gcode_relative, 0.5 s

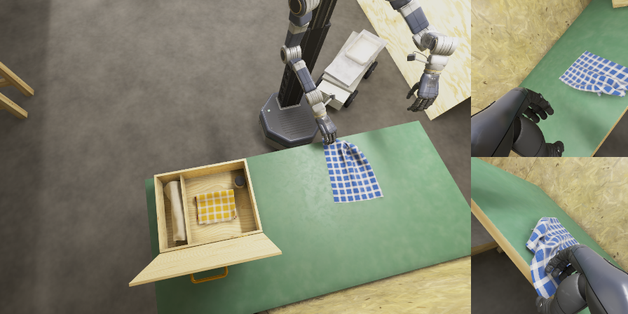R 524 -118 867, 23 9 -97, 91 32 25, 41, tips 15 19 124, 21 75 125, 4 75 125, -12 76 122, -27 78 109. L 554 168 1123, 0 0 -100, -94 33 0, 46, tips 15 -16 124, 21 -77 125, 4 -77 125, -13 -78 122, -28 -80 109. Base. Camera 1006 -730 2060, -38 9 -92, 24 97 0

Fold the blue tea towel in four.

T1 G91 G1 X-2.6 Y-2.8 Z-6.9 A4.4 B-11.8 C1.9 S42.8
T1 M100 (thumb) -0.2 -1.0 0.0
T2 G91 G1 X-0.1 Y-0.3 Z0.1 A0.0 B0.0 C0.0 S46.1
